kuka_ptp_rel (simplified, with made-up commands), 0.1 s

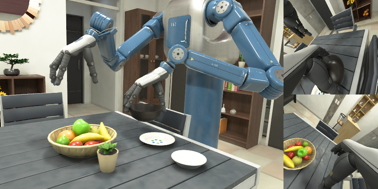R joints 50 6 -48 87 13 -91 47, 831 54 968, 0 0 -100, 100 0 0, 136, tips 21 -15 175, 30 148 177, 6 149 178, -18 150 173, -40 147 146. L joints 9 42 -27 126 40 -70 5, 558 181 845, -1 -1 -100, -78 63 0, 136, tips 22 15 175, 30 -151 174, 6 -149 178, -18 -151 172, -40 -145 147. Torso joints 441. Camera 1182 919 1061, -62 -77 -16, -78 62 4

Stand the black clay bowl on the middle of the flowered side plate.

L: PTP_REL {A1 -1.06, A2 0.60, A3 1.75, A4 -0.29, A5 -1.06, A6 0.23, A7 2.21}
L: GRIP(128.3)
